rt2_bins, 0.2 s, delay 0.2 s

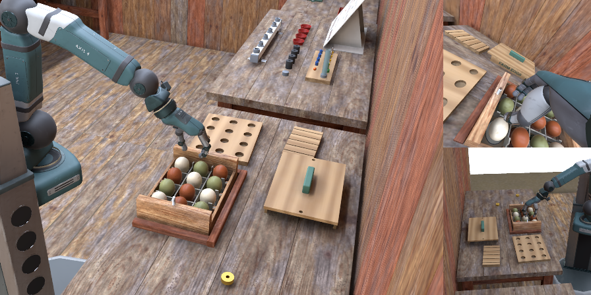R 294 -403 103, 20 0 -98, 24 -97 5, 41, tips 15 19 125, 22 75 126, 4 75 126. Base. Camera -597 -1159 858, 68 50 -54, 62 -78 6

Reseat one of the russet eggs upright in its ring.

0 136 112 129 130 146 149 145 128 128 128 128 128 128 128 128 128 128 128 128
